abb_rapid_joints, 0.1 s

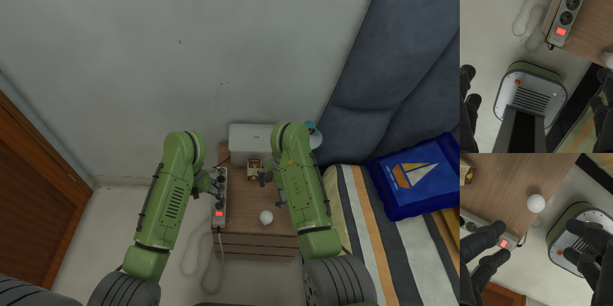R joints -11 -14 66 52 134 129 -70, 490 -114 770, 0 0 -100, -82 -57 0, 64, tips 18 -40 147, 18 40 146, -18 40 146, -18 -40 146. L joints -12 -27 69 67 127 139 -111, 436 121 787, 0 0 -100, 34 -94 0, 126, tips 18 74 147, 18 -74 147, -18 -74 147, -18 74 147. Torso joints 643. Camera 106 4 1481, 59 3 -81, 6 -100 0
T_ROB_R: MoveAbsJ [-11.5,-14.4,65.5,51.8,133.6,129.1,-69.8], vmax, fine, tool0;
T_ROB_R: g_MoveTo 63.7;
T_ROB_R: Set_thumb [18.4,-40.1,146.6];
T_ROB_R: Set_index [18.4,39.7,146.4];
T_ROB_R: Set_middle [-18.4,39.7,146.4];
T_ROB_R: Set_ring [-18.4,-39.7,146.3];
T_ROB_L: MoveAbsJ [-12.0,-27.2,68.5,67.1,127.2,138.6,-110.7], vmax, fine, tool0;
T_ROB_L: g_MoveTo 126.1;
T_ROB_L: Set_thumb [18.4,74.0,146.6];
T_ROB_L: Set_index [18.4,-74.1,146.5];
T_ROB_L: Set_middle [-18.4,-74.1,146.5];
T_ROB_L: Set_ring [-18.4,74.1,146.5];
Set_torso [643.1];

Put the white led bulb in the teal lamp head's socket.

T_ROB_R: MoveAbsJ [-11.5,-14.6,65.8,51.9,133.5,129.2,-69.9], vmax, fine, tool0;
T_ROB_R: g_MoveTo 64.3;
T_ROB_R: Set_thumb [18.4,-40.8,146.7];
T_ROB_R: Set_index [18.4,39.4,146.8];
T_ROB_R: Set_middle [-18.4,39.4,146.8];
T_ROB_R: Set_ring [-18.4,-39.5,146.8];
T_ROB_L: MoveAbsJ [-12.0,-27.3,68.7,67.1,127.1,138.8,-110.9], vmax, fine, tool0;
Set_torso [634.7];
